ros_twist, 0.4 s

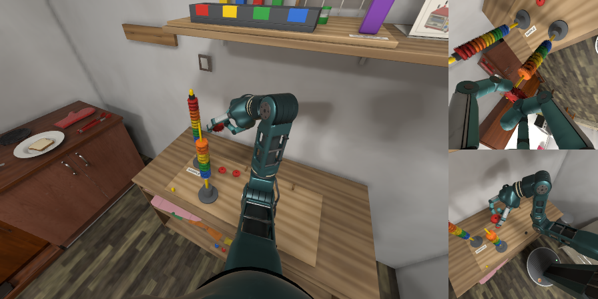R 520 221 479, 2 66 -75, -93 -25 -25, 47, tips 0 -29 142, -19 -11 99, -40 23 153. Base. Head 23 45. Camera 105 32 831, 65 28 -70, 40 -92 0

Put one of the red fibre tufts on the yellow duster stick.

twist: {linear: {x: -0.018, y: 0.131, z: 0.051}, angular: {x: -0.08, y: -0.02, z: 0.31}}
gripper: {position: 0.033}
thumb: {thumb_x: 0.000, thumb_y: 0.000, thumb_z: 0.000}
index: {index_x: 0.000, index_y: 0.000, index_z: 0.000}
middle: {middle_x: 0.000, middle_y: 0.000, middle_z: 0.000}
cmd_vel: {linear: {x: 0.000, y: 0.000}, angular: {z: 0.000}}
head: {pan: 0.00, tilt: 0.00}
